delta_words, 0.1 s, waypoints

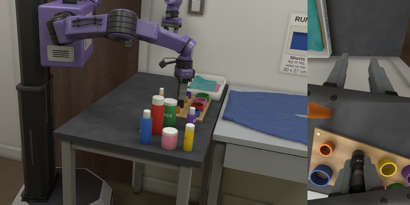R 145 454 1349, 0 100 0, -23 0 97, 22. L 107 305 1787, 0 100 0, -89 0 45, 40. Base. Camera 517, 2 34 94, 100 -7 0

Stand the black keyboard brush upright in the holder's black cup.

R right 0 tipaway 0 open 14 L right 1 tipright 1 B500500500
